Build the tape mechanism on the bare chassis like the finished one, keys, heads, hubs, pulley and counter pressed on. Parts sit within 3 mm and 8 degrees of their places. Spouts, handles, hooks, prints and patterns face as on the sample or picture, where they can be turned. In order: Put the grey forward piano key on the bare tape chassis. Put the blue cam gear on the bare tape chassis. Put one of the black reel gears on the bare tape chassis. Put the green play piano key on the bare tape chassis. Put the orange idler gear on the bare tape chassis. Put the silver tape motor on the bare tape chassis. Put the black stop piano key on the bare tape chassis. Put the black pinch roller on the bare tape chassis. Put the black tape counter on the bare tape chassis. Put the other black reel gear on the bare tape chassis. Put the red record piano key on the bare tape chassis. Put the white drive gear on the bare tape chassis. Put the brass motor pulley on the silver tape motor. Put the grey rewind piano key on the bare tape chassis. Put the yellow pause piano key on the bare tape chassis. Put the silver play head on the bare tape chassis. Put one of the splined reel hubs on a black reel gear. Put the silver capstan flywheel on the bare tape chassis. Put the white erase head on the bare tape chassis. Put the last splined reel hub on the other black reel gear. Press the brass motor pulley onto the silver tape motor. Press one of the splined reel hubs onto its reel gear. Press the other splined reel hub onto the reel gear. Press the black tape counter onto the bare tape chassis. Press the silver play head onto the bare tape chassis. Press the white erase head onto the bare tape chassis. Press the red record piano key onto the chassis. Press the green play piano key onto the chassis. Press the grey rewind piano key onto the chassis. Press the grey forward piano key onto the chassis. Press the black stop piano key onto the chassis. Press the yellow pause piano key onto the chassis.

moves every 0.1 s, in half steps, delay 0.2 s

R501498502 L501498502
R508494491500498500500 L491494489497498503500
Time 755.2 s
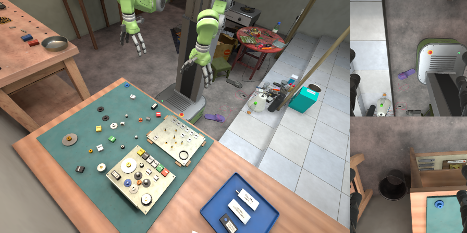C553 R457634469500600500576500435126t518426647i518574647m482574647r482426647e485597536 L541635414500600500424500565126t518574647i518426647m482426647r482574647e565600482

R518488475498496501500 L476486468491492505500
R530484457498494501500 L463478445485488507500
R536480447498494501500 L456470427481484508500
R543476439497492503500 L457462419476480509500
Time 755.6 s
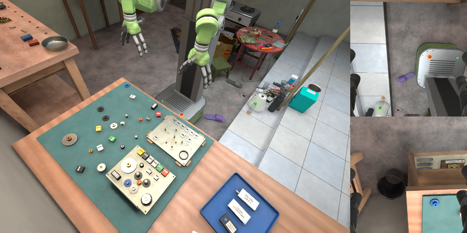C553 R460632465500600500577500437126t518426647i518574647m482574647r482426647e485596533 L537632408498600495421501562126t518574647i518426647m482426647r482574647e563600477

R548474435496490501500 L463456417473478512500
R551472430496490501500 L475452422472476513500e484498461
R554470427496490501500e510468440 L489450426472476513500e489498468
R554468424496488501500e514456442 L505450434470476511500e495504475
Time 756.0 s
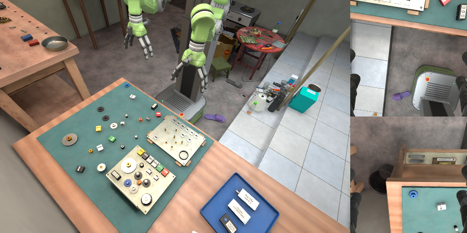C553 R469628450498600498581500442126t518426647i518574647m482574647r482426647e486593522 L529624390493597478413505549126t518574647i518426647m482426647r482574647e559600467

R555468422496488501500e516450440 L519450441469476513500e500510482
R555468422496490501500e518458436 L532450451469476513500e511508494
R555468422494490502500e519464435 L545448458472476513500e514508499
R553468426494488502500 L561446468473476512500
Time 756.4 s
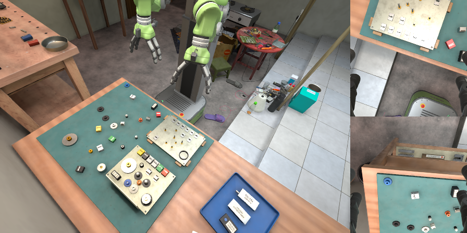C553 R480622434497600497586501448126t518426647i518574647m482574647r482426647e490583509 L532614376490590458405505532126t518574647i518426647m482426647r482574647e559601463

R550470428496488501500 L573448479472476510500
R546472433494490499500 L572454487476480509500
R541474440494492499500 L563464495481484508500
R538478448494492499500 L541476500488490505500
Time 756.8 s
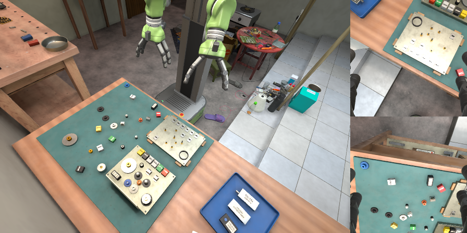C553 R491616418496600495589501455126t518426647i518574647m482574647r482426647e494575496 L546604370492580441401501516126t518574647i518426647m482426647r482574647e563603465

R532480453496494501500 L518490503
R521488469496496501500
R508494488
hold
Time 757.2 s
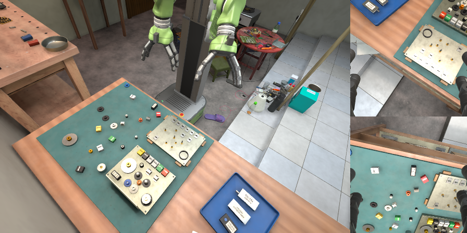C553 R498612408496600493591501459126t518426647i518574647m482574647r482426647e497570488 L551601369493577436401500511126t518574647i518426647m482426647r482574647e565604466

hold
hold
hold
hold
